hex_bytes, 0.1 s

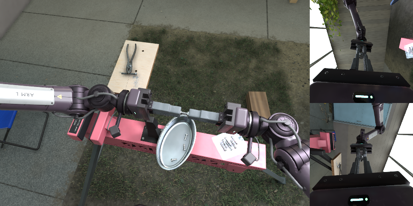R 69 509 249, -97 0 22, -5 -97 -23, 12. L 26 509 259, 97 0 -23, 4 99 14, 13. Camera 878, -5 87 49, 100 6 0

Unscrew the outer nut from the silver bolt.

7FF800809800800800FFF7FF8007F9800800800FF3
